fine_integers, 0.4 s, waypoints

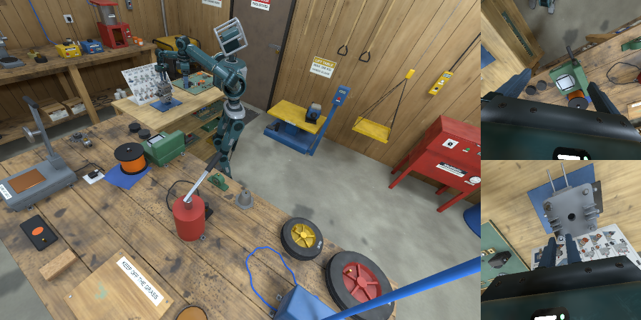R 556 -296 1089, 0 0 -100, 83 56 0, 19. L 390 357 1351, 0 0 -100, 0 100 0, 110. Base. Camera 433 1571 1887, -26 -67 -69, -96 25 12
55597,-29574,108913,14737,27732,50,1888,38997,35700,135094,-36,31374,-45,11000,0,0,0

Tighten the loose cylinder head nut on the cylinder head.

55601,-29576,108189,5299,30960,57,1888,38975,35685,135112,-36,31373,-44,11000,1,-2,1
